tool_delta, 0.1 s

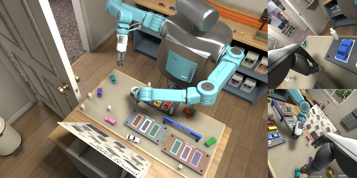R -43 800 804, 0 100 0, -21 0 -98, 80, tips 15 0 124, 21 94 125, 4 94 125. L 35 985 643, 0 100 0, 53 0 -85, 3, tips 15 -34 125, 15 -60 126, 6 -44 74. Base. Camera 1910, 2 81 59, 100 -2 0

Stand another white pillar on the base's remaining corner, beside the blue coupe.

R500500500500500500501t500500500i500500500m500500500 L500500500500500500497t501495498i501504498m500500497 B500500500
